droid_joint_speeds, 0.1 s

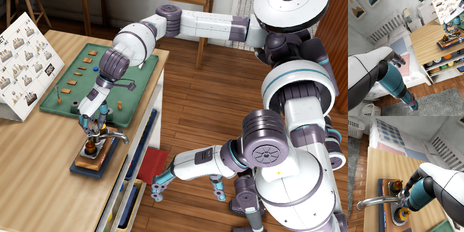R joints 122 9 -84 83 70 -63 31, 789 256 974, 0 0 -100, 69 72 0, 11, tips 20 37 153, 25 80 154, 9 56 88. L joints 15 78 72 104 87 -108 3, 451 679 1228, 1 0 -100, -100 0 -1, 119, tips 21 14 152, 30 -130 154, 6 -130 154. Torso joints 351. Camera 505 1171 1927, 0 -73 -68, -100 -6 6

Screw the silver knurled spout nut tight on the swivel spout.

[0.00, 0.00, 0.00, 0.00, 0.00, 0.00, 0.00, 0.91, -0.019, -0.084, 0.018, -0.010, 0.082, 0.016, 0.000, 0.000, 0.000, 0.00, 0.00, 0.00, 0.00, 0.00, 0.00, 0.00, 0.00, 0.000, 0.000, 0.000, 0.000, 0.000, 0.000, 0.000, 0.000, 0.000, 0.000]
